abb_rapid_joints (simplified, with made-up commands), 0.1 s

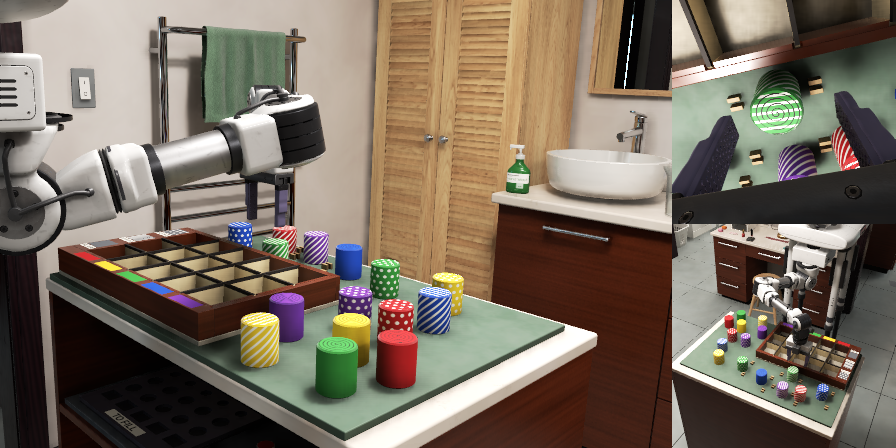R joints 24 103 -89 84 103 -93 61, 779 191 124, 0 0 -100, 0 100 0, 76. Torso joints 621. Base. Camera -63 -834 405, 70 69 -22, 71 -71 3
MoveAbsJ [23.6,103.0,-88.6,84.3,103.0,-92.6,61.3], v10, fine, tool0;
g_MoveTo 76.1;
Set_torso [620.8];
Set_base [0.0,0.0,0.0];

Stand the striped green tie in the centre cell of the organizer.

MoveAbsJ [23.6,101.8,-90.1,82.1,101.5,-91.4,58.8], v200, fine, tool0;
Set_base [-0.1,-0.2,0.0];
